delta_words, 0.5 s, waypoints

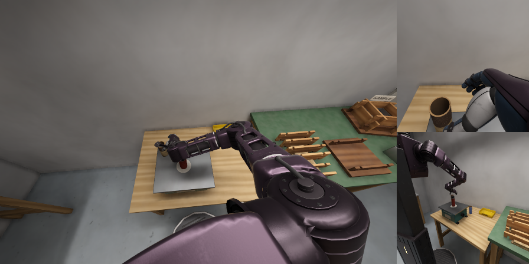R -173 618 383, -59 79 18, 29 0 96, 70, tips 12 -2 104, 17 81 105, 3 81 105, -11 81 102, -23 79 90. Base. Head -25 53. Camera 929, 0 80 60, 100 0 0

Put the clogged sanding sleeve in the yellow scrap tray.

R left 12 down 17 away 4 cw 1 tipleft 1 close 10t501511501i500494500m500497500r500496500l500499500 B500500500
